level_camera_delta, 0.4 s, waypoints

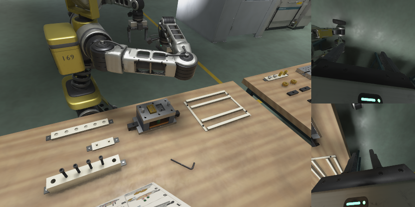R 77 470 798, 0 100 0, -47 0 88, 37. L -84 470 1086, 0 100 0, 89 0 46, 106. Base. Camera 627, 5 70 71, 100 -8 0

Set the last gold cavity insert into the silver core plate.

R500500499 L500500499 B468502395
